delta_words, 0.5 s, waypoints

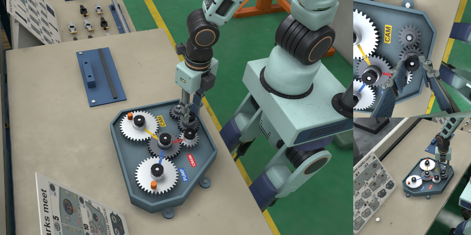R 90 727 653, 0 100 0, 71 -1 70, 31. Base. Camera 828, 5 75 65, 100 -7 0

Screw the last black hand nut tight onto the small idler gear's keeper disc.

R tipaway 0 close 13
